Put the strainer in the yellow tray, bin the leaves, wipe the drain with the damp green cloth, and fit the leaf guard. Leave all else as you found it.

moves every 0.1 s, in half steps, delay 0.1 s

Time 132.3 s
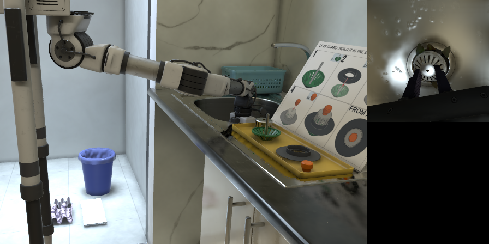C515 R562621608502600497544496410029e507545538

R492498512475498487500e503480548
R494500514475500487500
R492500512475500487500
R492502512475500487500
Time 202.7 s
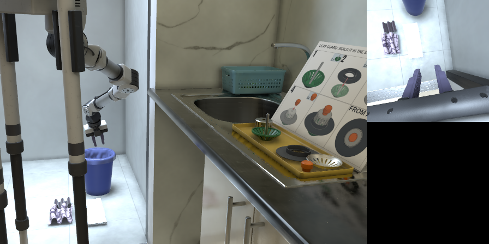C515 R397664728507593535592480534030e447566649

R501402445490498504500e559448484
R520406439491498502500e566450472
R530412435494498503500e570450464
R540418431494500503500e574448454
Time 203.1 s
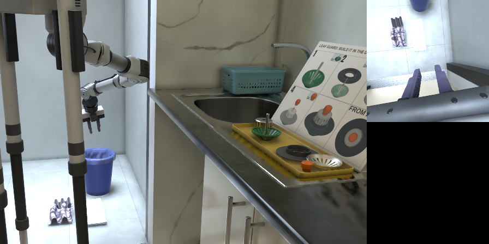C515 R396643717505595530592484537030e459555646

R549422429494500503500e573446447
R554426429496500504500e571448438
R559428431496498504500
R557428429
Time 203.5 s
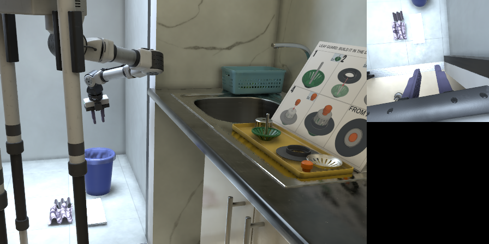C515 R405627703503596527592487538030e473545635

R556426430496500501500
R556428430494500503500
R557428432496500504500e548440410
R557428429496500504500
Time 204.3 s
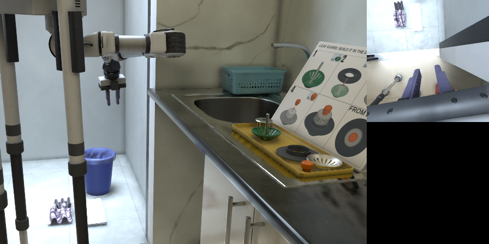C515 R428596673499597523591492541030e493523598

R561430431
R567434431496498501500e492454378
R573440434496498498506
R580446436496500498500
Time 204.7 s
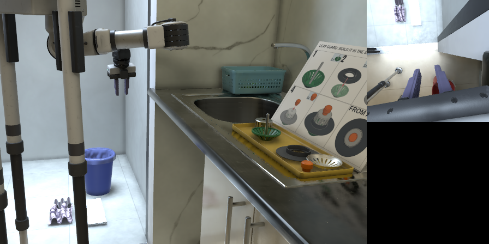C515 R440582659497598521591494542030e494514573

R586454438496500498500
R593462439494500497500e467488395
R598470441496500496500e462490408
R602480445496500493500e464494422
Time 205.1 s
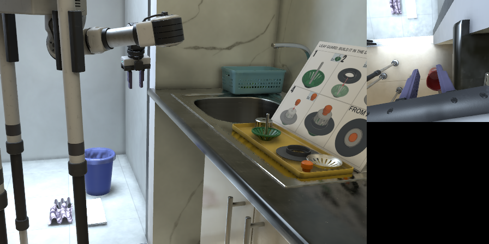C515 R457572645498598518590494543036e488510550

R606486450495500491500e470502438
R608494453495500491500e474504451
R610498454496500490500e475502458
R610500454496500490500e478500464
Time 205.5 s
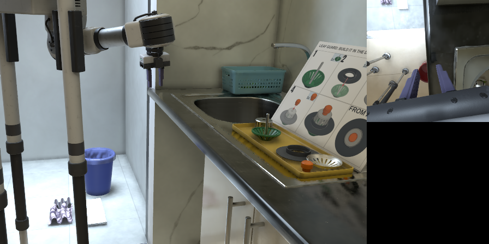C515 R479568635503599515590490543036e481510535

R608500456495500488500e484502477
R611500456495500488500e487502480
R611500456496500490500e489500485
R611502456496500490500e493502490
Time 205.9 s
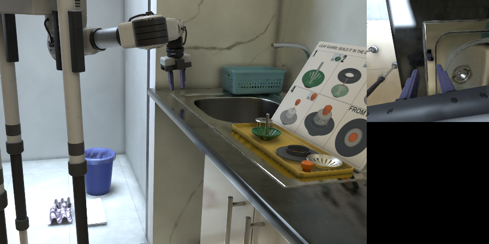C515 R501568625510599512589485544036e477510529

R608506456495500491500e499508496
R605514455493500493500e505510506
R604526457492498497500e511514512
R597542458491498502500e517522519
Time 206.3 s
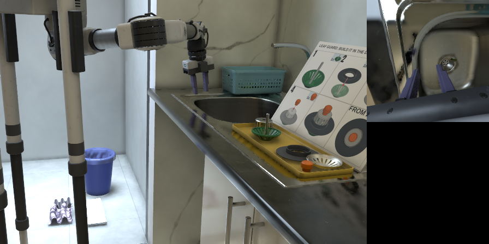C515 R524569616515598509588482544036e477512528

R588558460491498508500e523528528
R575574464490500512500e527538535
R564586469488500516500e530544545
R549596474488500522500e534546558
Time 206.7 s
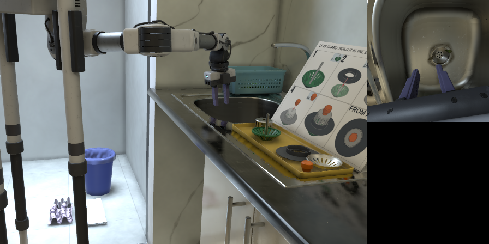C515 R542580607510599503588490546036e481517534

R536604478487498525500e535552565
R526606481486498526500e529560571
R521598484487500525500e526556573
R513584488489500521500e518548567
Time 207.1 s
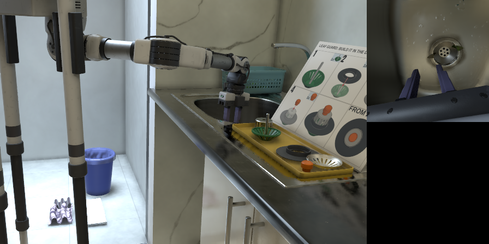C515 R551601602492600494588510547036e488528546

R509562492492500515500e513540553
R504528496
hold
hold
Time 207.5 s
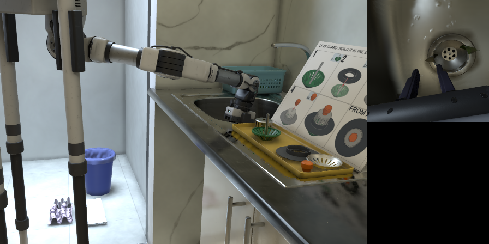C515 R553614600480597489586523546036e491536557

hold
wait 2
R501500501
R501500504
hold
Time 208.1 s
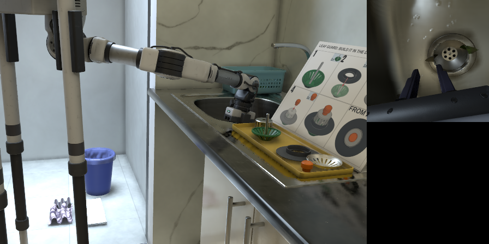C515 R553614600481598489586522546036e491536557

hold
hold
R496520498500496503497
R493540498498494504500
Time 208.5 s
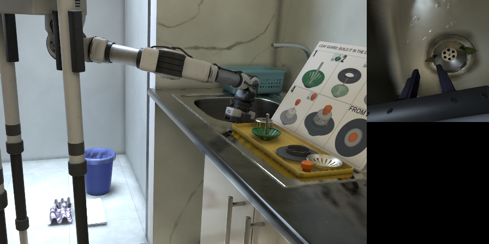C515 R553614600481598489586522546036e491536558

R492548500498494504500
R494540500498496504500
R496534498
R499530499
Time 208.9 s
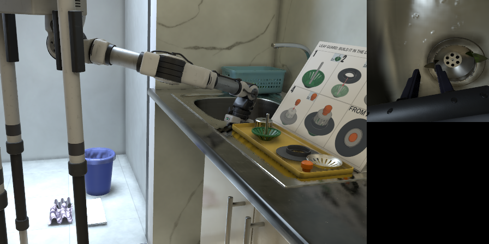C515 R551622600478597487583525549033e491541560

R500522500
R501512501
R503506503
R506502503499500501500
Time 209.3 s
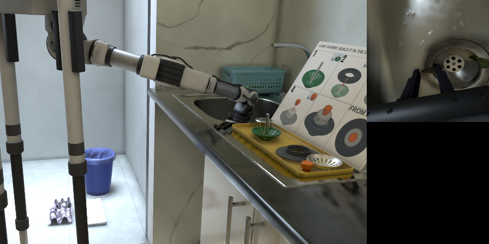C515 R551627600477597487583526549033e491544562

R508502503497500503500
R510502505496500504500
R507502505
hold
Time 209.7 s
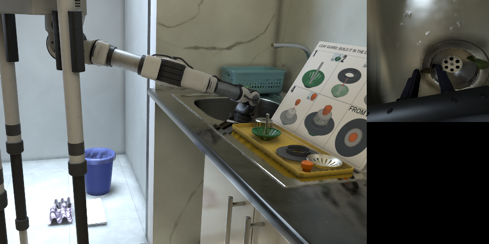C515 R553627600476596486583528549033e491545567

hold
R500502500500500500496
hold
hold
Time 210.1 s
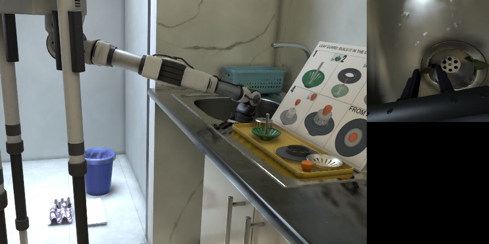C515 R553627601475596485582529549033e492545568

hold
R500502500501500499496
hold
R501504501500500500496
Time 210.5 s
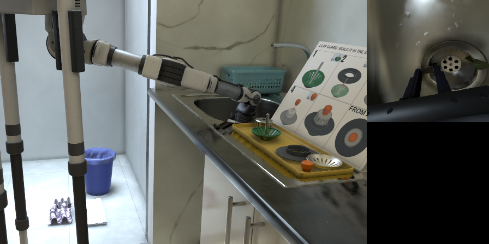C515 R553627601475596485582529549026e492545568

R501504501500500500500
hold
R501502501
R501502501501500499496
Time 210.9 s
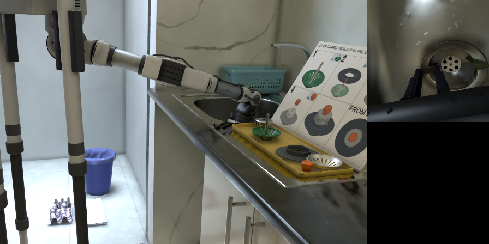C515 R553627601475596485582529549025e492545568

hold
hold
hold
R506482503
R511462506e506474503
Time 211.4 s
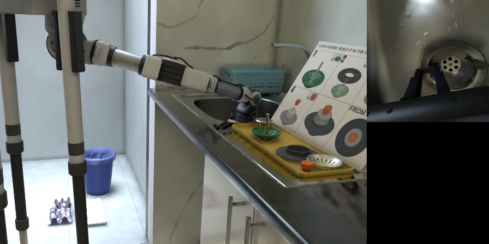C515 R553627601475596486582529549025e492545568

R511446506500500497500e506464495
R507440505502500496500e501460477
R497424503506502489500
R490408501509502481500
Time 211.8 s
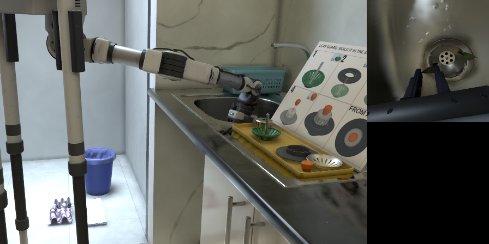C515 R555616602478597487583526549025e492539566

R486394499513500475500
R482390501514500474500
R477388502514502474500e464430413
R473388503514502474500e463432423
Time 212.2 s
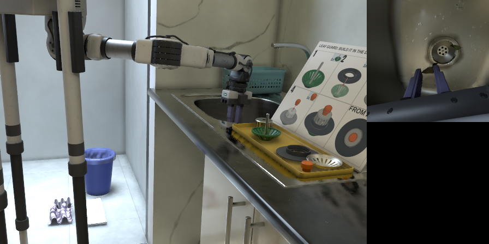C515 R551594602496600495586506550025e488527547

R463392510513502475500e461438433
R448402517514502479500e460450441
R431416528512502486500e463460450
R416432536512502492500e468466462
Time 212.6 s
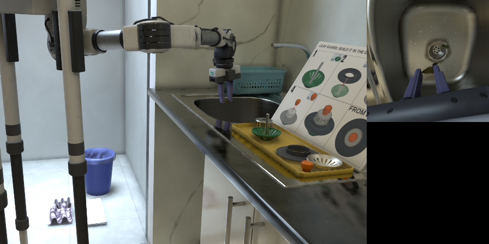C515 R542572605513599504586487548025e480514533

R404452544510502496500e476474473
R399470549508500503500e484484482
R394484553507500507500e496490498
R393494554507500510500e501494504
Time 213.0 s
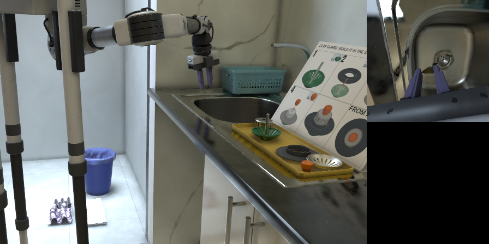C515 R523563614515598510586482547025e475508526

R390500554505502512500e507496510
R390502554505502512500e511498515
R391504556505500512500e516498523
R391504556505500512500e518496529
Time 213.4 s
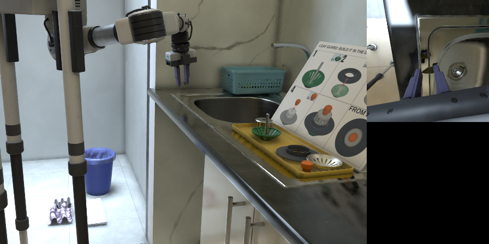C515 R500563625509599513588486545025e475507528

R391504556504500513500e524498535
R393504554505500512500e525500542
R394508556505500512500e527500548
R397514559505502509500e531498558
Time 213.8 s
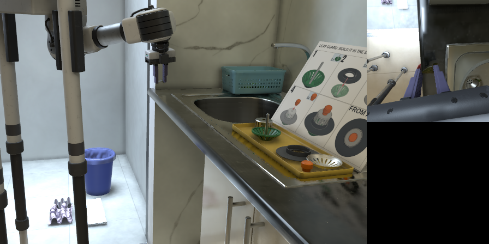C515 R478564636501599516589492545025e480506535

R401524560504502507500e535500571
R406532564505500506500e534502582
R412542567506500503500e535508592
R419550568506502500500e532510606
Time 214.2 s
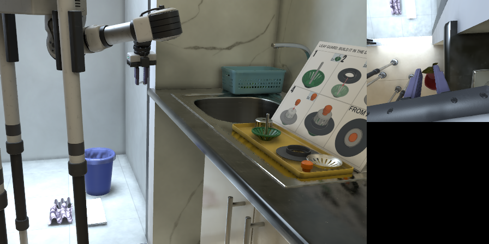C515 R458570649497598519590494544025e487505549

R426558570504502499500e529514615
R433566569506502497500e520522620
R441572569506502495500e514530620
R447576570505502493500e507538621
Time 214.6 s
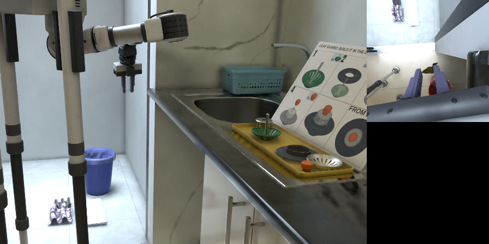C515 R443582663498597522590492542025e493508573

R450580570505502493500e497544622
R453582570506502492500
R454580569505502490500
R454580569505502490500
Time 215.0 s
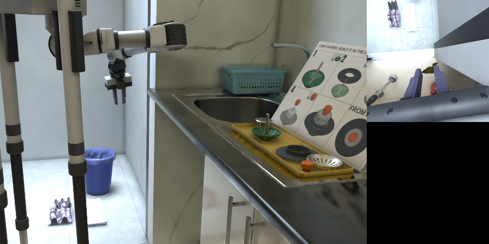C515 R433599678504597525590486540025e492517598

R456582570506502492500
R456582570506502492500e457558596
R456580570506502492500e449556592
R454580569505502490500e444558587
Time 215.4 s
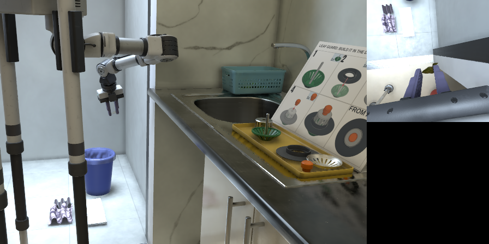C515 R423616693510595528590479538025e485530620

R454582569505504490500e440560579
R456582570506504492500e433562572
R457582572506502492500e429560565
R460582569506502492500e425560557
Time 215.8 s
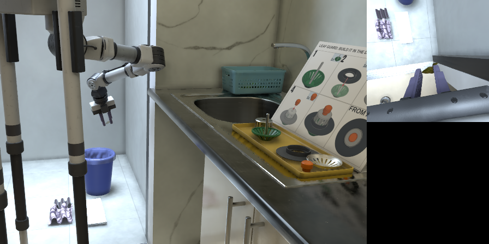C515 R413633707516594531590473535025e473542637

R464588568507502493500e425560549
R473592565506502495500e426558540
R486596562507502496500e431560528
R499600558510502496500e436562515
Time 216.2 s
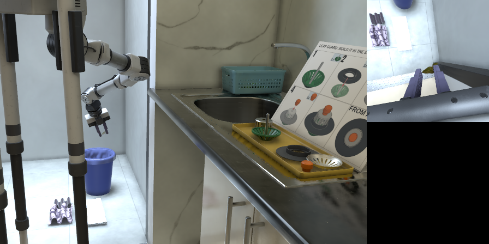C515 R406651721521592534589468533025e457554648

R516604547511500498500e446562503
R532604538511500501500e458560492
R551600526511500503500e474558480
R566596516511500506500e487554471
